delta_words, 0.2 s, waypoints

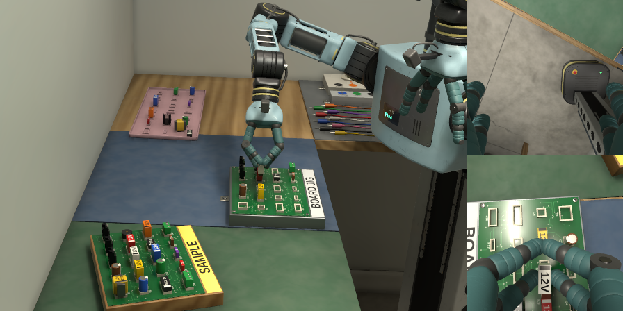R 92 649 1439, -3 87 -50, -100 0 5, 0, tips 19 -7 128, 19 4 127, -19 11 131, -19 -12 131. L 355 401 1083, 0 100 0, -44 0 90, 112, tips 19 66 131, 19 -66 131, -19 -66 131, -19 66 131. Base. Camera 755, 2 40 91, 100 -5 0

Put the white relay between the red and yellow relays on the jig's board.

R right 1 down 6 near 1 ccw 1t500499501i500501501m500492497r500508497 L right 0 tipaway 0 B500500500
